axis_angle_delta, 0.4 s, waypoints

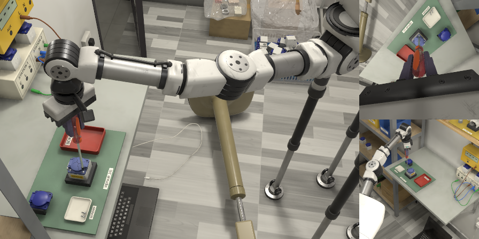R 950 17 261, 8 -2 -100, 83 55 6, 22. Base. Camera 883 662 1066, -18 -59 -79, -96 29 0

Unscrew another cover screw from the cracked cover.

position: -0.2 0.0 -0.1; rotation: 0.09 -0.02 -1.00 51.7; gripper: 0.0
base: 0.0 0.0 0.0
